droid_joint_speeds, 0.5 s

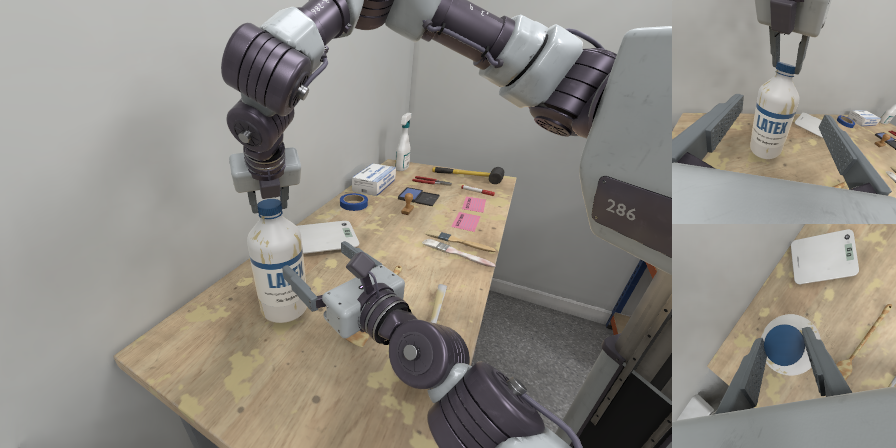R joints 122 23 -143 90 -79 10 51, 555 -390 277, 2 -53 -84, -100 -5 1, 46. L joints 37 13 -67 102 -6 -12 -140, 488 -227 241, 37 -93 0, -93 -37 0, 104. Torso joints 880. Camera 561 192 548, -21 -85 -49, -97 25 -2

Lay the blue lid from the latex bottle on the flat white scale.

[-0.10, -0.06, -0.12, -0.55, 0.25, -0.02, -0.72, 0.64, 0.00, 0.00, 0.00, -0.01, 0.00, 0.00, 0.00, 0.00, 0.001]
